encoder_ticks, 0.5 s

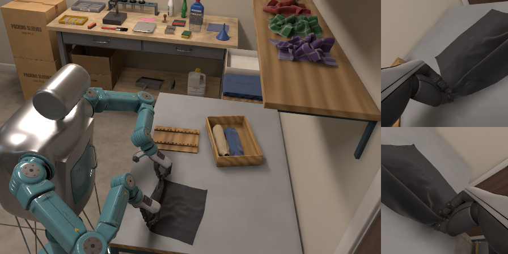R joints 74 34 -85 127 33 -94 88, 437 -92 852, -6 0 -100, 100 0 -6, 0, tips 15 34 125, 23 49 125, 3 49 126. L joints 70 46 -81 132 33 -90 82, 436 150 853, -6 0 -100, -100 -1 6, 0, tips 13 -37 125, 20 -51 126, 4 -48 126. Torso joints 256. Base. Camera 642 -938 1960, -7 80 -59, 99 13 6
2893,2434,1077,3490,2427,973,3049,0,15,34,125,23,49,125,3,49,126,2848,2574,1128,3547,2424,1030,2986,0,13,-37,125,20,-51,126,4,-48,126,256,0,0,2048

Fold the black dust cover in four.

2850,2439,993,3508,2254,990,3108,0,17,58,116,20,36,119,5,40,121,2790,2582,1058,3560,2236,1058,3039,0,17,-61,117,19,-37,121,5,-40,122,257,0,0,2048
